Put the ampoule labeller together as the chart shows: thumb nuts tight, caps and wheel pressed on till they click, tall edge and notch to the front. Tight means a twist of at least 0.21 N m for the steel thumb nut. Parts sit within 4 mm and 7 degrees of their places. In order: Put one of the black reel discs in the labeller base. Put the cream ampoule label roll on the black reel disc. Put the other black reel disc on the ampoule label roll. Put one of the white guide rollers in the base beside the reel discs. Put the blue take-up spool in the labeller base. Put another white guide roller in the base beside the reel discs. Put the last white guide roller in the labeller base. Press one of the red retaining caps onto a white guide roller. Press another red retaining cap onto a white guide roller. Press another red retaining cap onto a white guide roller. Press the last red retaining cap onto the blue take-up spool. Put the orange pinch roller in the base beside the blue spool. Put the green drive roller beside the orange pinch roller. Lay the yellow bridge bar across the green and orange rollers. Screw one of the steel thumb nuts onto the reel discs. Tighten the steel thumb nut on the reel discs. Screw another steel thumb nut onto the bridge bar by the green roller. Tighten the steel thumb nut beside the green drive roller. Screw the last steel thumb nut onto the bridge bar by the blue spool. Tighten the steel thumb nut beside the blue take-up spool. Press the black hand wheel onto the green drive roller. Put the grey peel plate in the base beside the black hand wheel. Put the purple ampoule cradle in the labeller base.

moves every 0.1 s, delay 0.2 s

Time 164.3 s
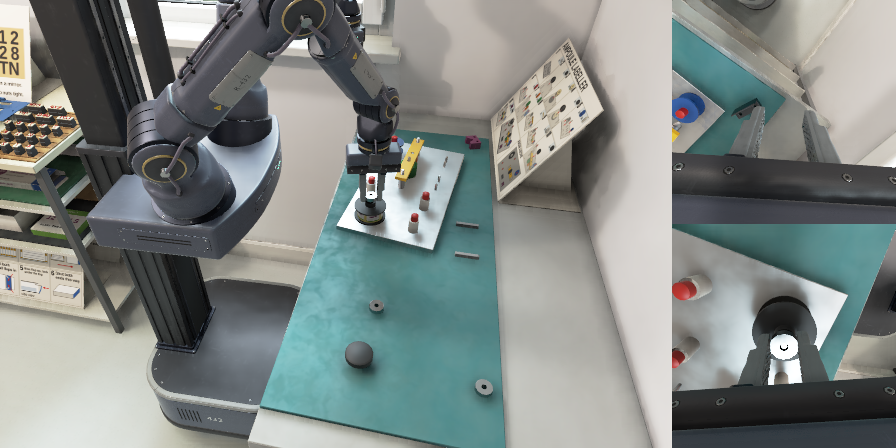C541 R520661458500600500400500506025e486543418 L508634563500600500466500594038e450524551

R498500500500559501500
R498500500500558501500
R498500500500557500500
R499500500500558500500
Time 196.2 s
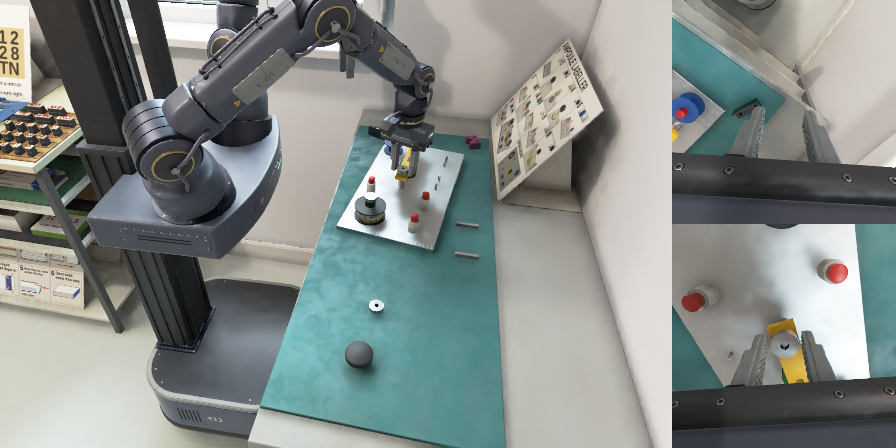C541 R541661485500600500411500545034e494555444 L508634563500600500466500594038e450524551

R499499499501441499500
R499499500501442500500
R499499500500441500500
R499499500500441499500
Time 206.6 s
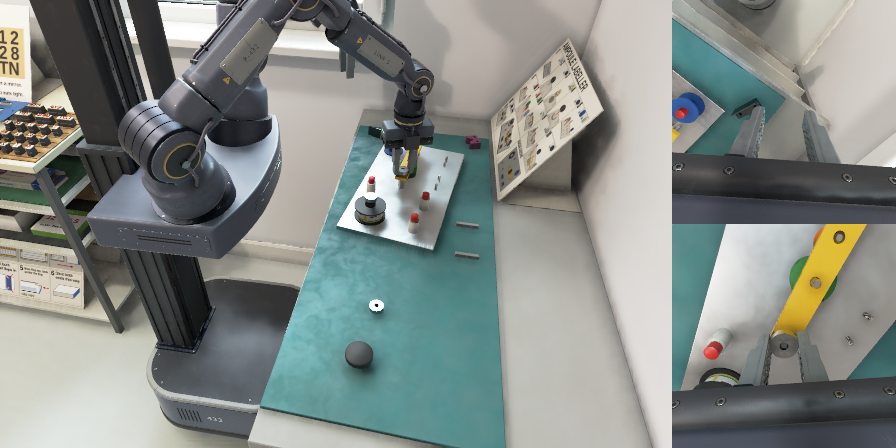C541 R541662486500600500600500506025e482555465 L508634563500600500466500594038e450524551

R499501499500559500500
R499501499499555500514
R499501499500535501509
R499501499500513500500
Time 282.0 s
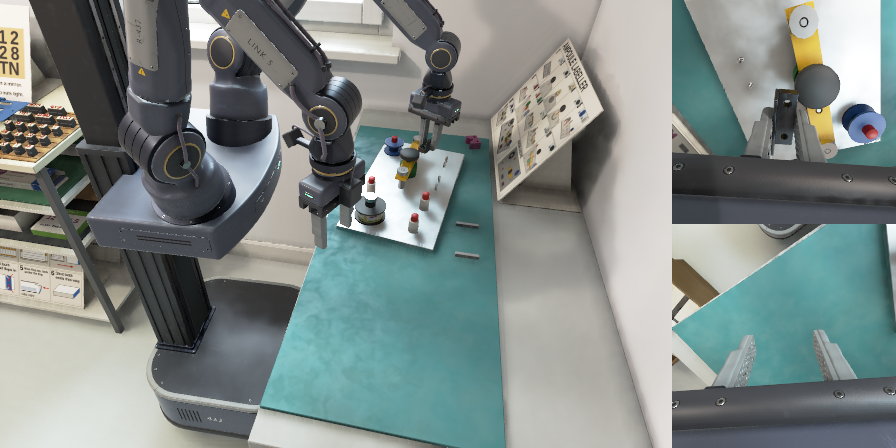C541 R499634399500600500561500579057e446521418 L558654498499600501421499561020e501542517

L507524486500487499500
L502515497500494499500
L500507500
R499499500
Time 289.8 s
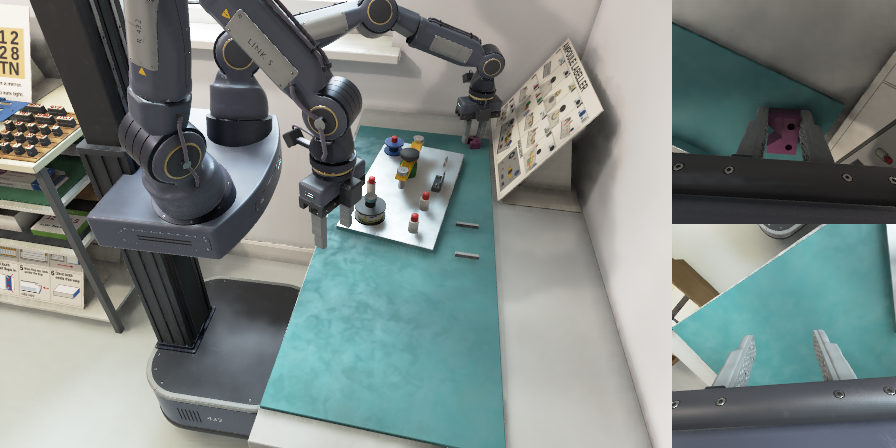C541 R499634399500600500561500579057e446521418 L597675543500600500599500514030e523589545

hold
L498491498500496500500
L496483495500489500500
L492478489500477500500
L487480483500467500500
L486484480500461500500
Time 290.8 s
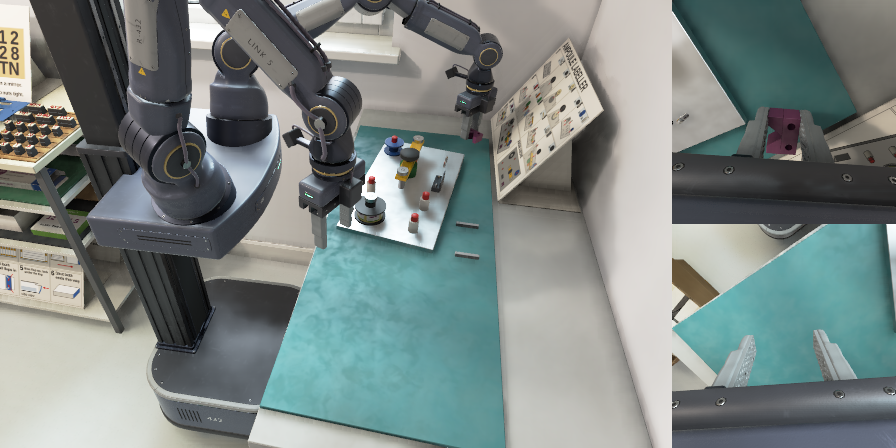C541 R499634399500600500561500579057e446521418 L591666535500600500572500569029e520574542

L487494482500457501500
L487495482499457501500
L487496482500458500500e496488488
L487496482500459500500
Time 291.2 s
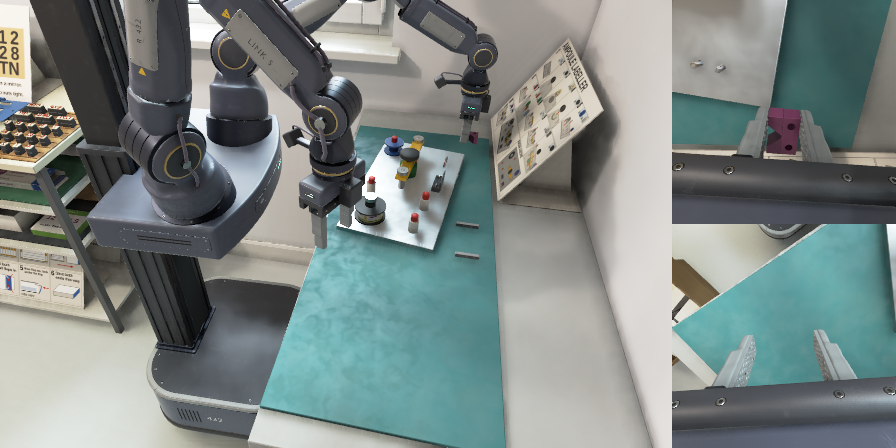C541 R499634399500600500561500579057e446521418 L586664527500600500519500598029e518567536

L486497481500458500500
L486497480500458500500
L485498479500458500500
L485500479500460500500
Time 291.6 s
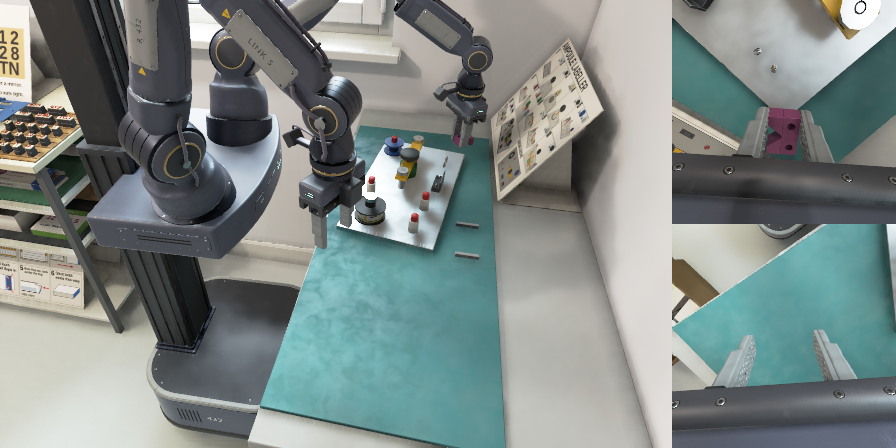C541 R499634399500600500561500579057e446521418 L581662519500600500458500591029e516561530

L485502479500463500500
L487505483500471500500
L490507487500480500500
L495506493500489500500
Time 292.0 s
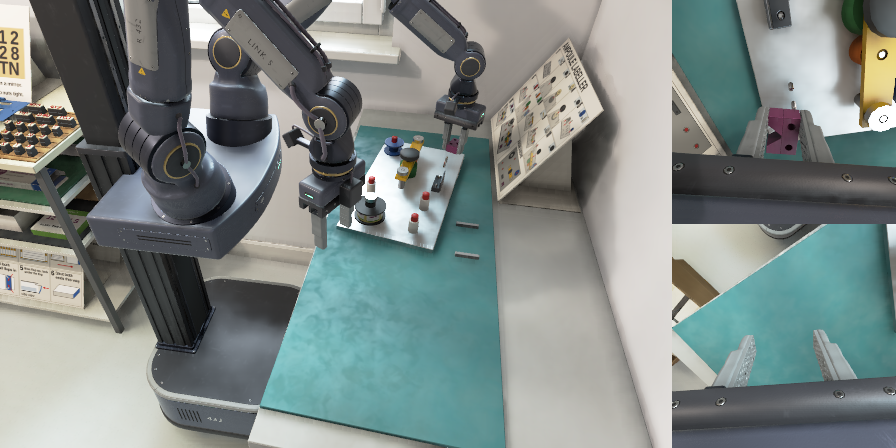C541 R499634399500600500561500579057e446521418 L575663510500600500415500553029e513556521

L498504498
hold
hold
hold
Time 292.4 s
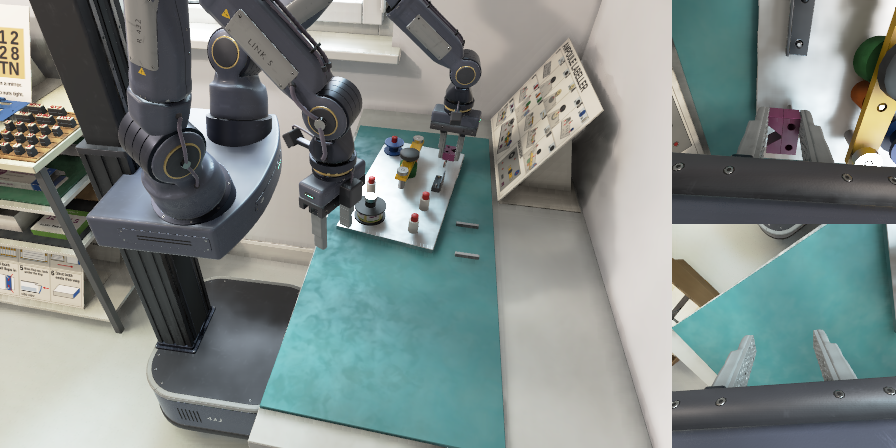C541 R499634399500600500561500579057e446521418 L573665507500600500406500535029e513556517

L500501500
L500502500
L499503500
L499503500
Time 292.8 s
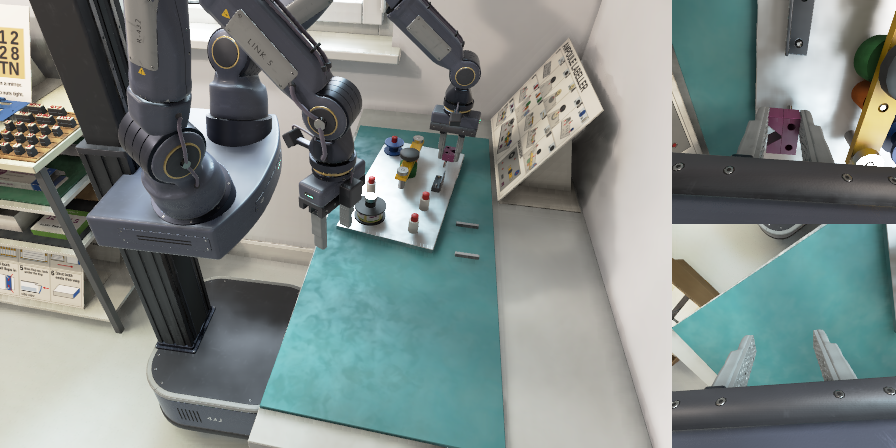C541 R499634399500600500561500579057e446521418 L573666507500600500407500536029e513557517

L499504500
L500503500
hold
L499501500
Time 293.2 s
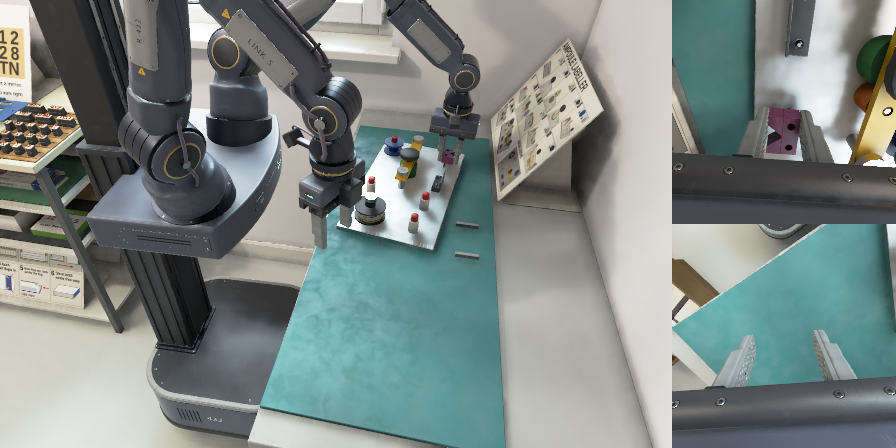C541 R499634399500600500561500579057e446521418 L573668507500600500407500536029e514558517

hold
hold
hold
L499503500
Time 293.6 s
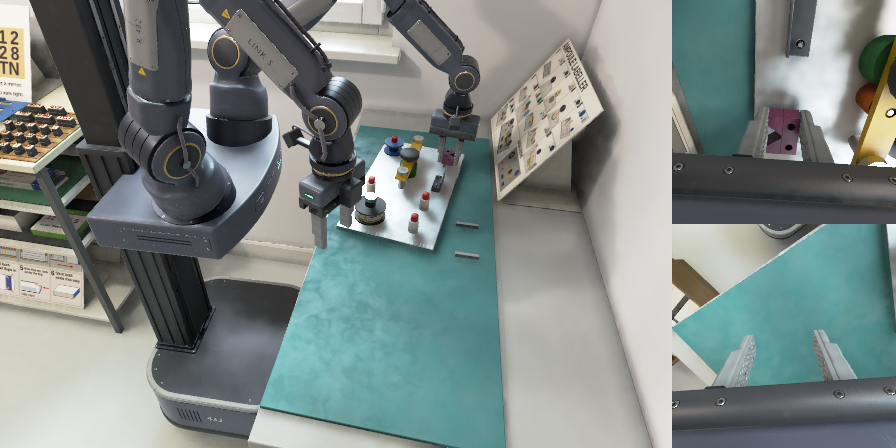C541 R499634399500600500561500579057e446521418 L573668507500600500407500536029e514558517

L499507500
L499508500
L499506500500500500515
L499503500500500500507
hold
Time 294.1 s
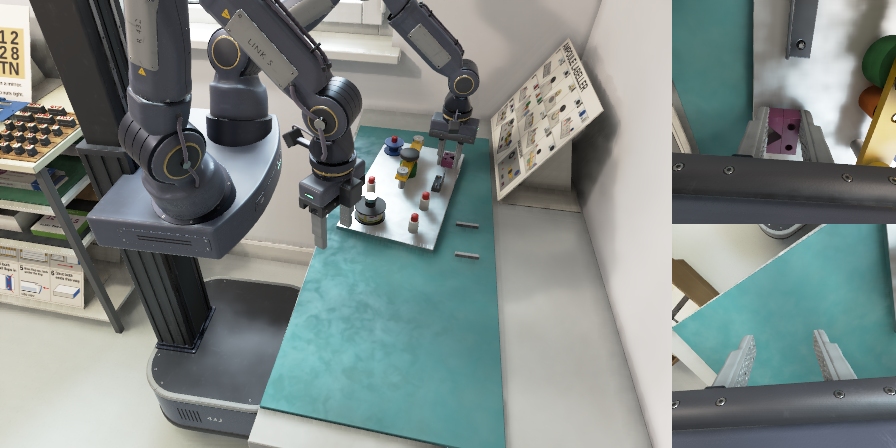C541 R499634399500600500561500579057e446521418 L573671507500600500407500536029e515560517

hold
hold
hold
hold
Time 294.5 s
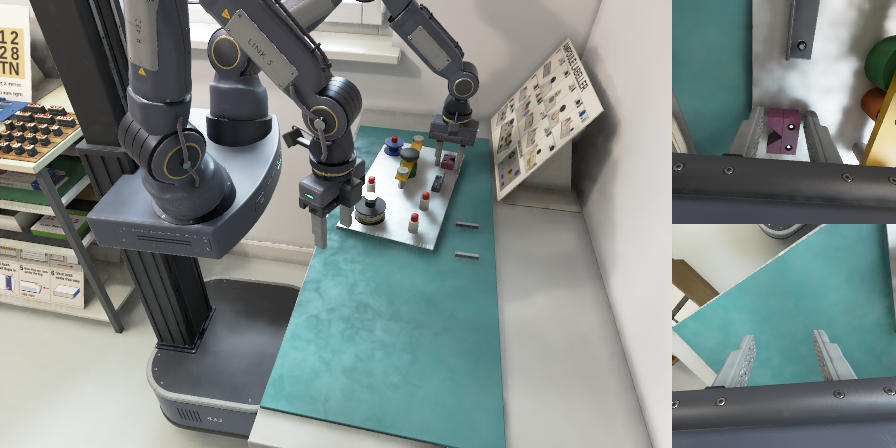C541 R499634399500600500561500579057e446521418 L573672507500600500407500536040e516560517

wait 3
L499499501
hold
L499500501
hold
hold
L499486500500500500504
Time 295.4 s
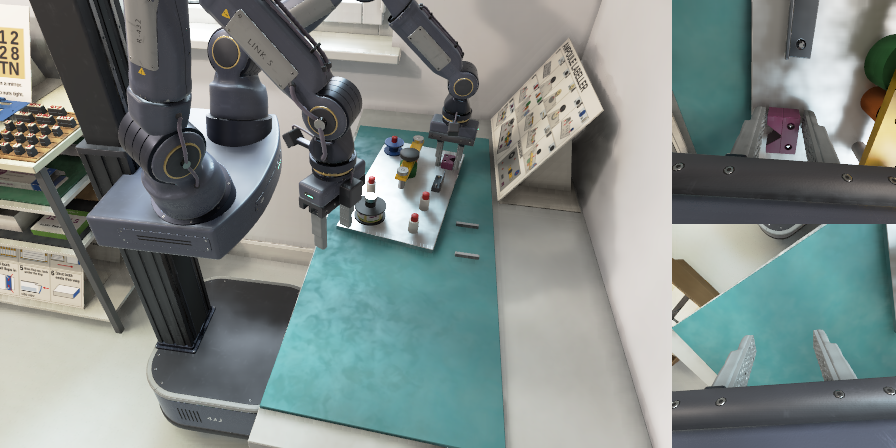C541 R499634399500600500561500579057e446521418 L573672507500600500407500536036e516560517

L498471500500500500540
L493454501500500500540
L485445501500500500540
L473442502500500500540
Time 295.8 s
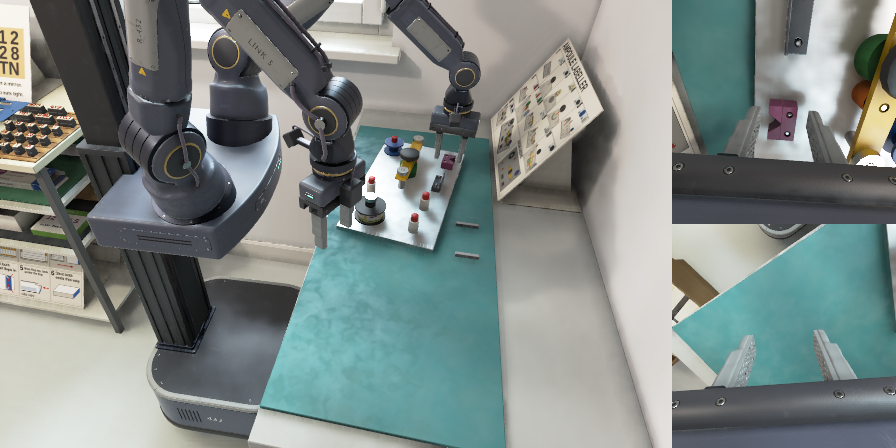C541 R499634399500600500561500579057e446521418 L572664507500600500407500536053e513557517

L462447503500500500535
L452456504
L445466505
L443477504
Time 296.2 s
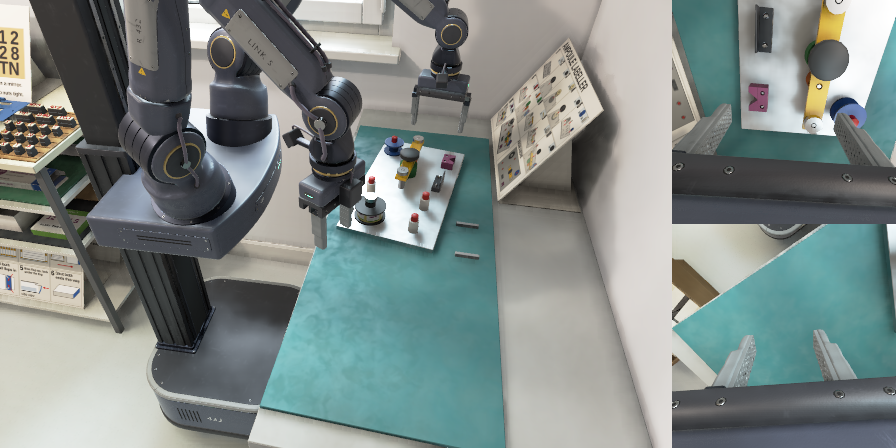C541 R499634399500600500561500579057e446521418 L560641508501600500407501536109e499540521

L446487504
L459497503
L474502502
L487502501
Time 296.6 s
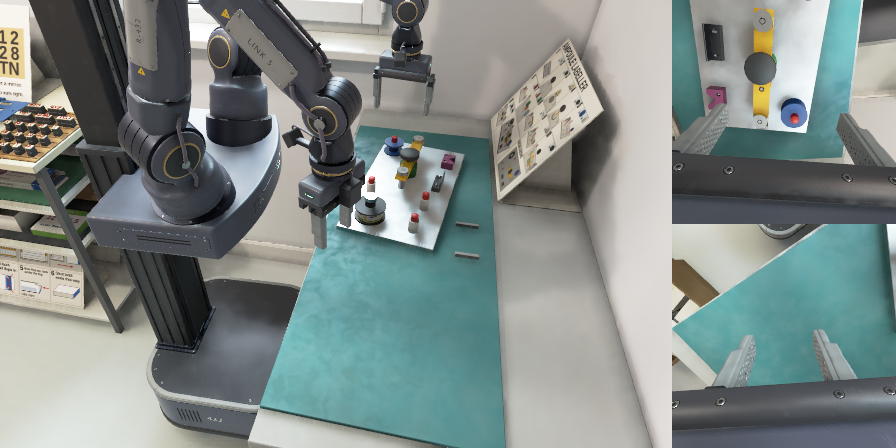C541 R499634399500600500561500579057e446521418 L538633510501600499407501536110e479527528

hold
L498500500
hold
hold
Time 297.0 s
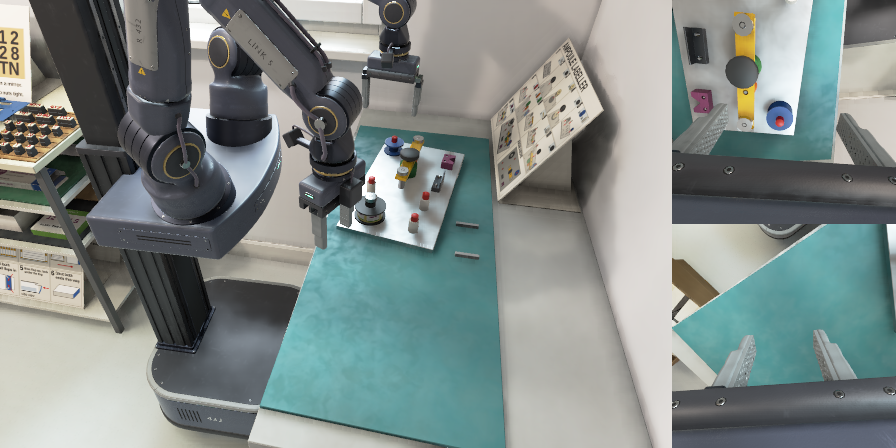C541 R499634399500600500561500579057e446521418 L533634510500600500407500536110e475525530

hold
hold
hold
hold
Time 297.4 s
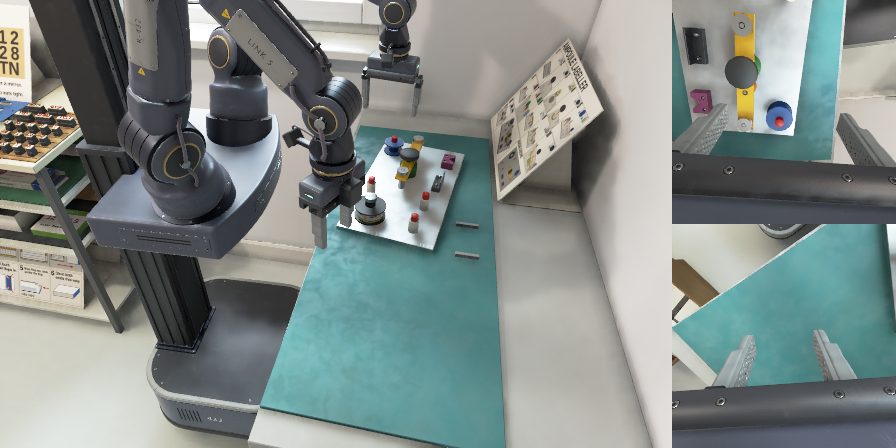C541 R499634399500600500561500579057e446521418 L533634510500600500407500536110e475525530

hold
hold
hold
hold
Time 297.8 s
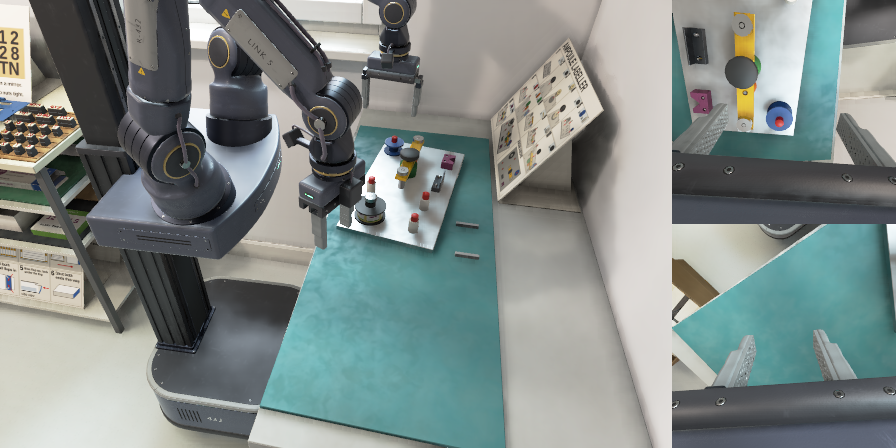C541 R499634399500600500561500579057e446521418 L533634510500600500407500536110e475525530

done
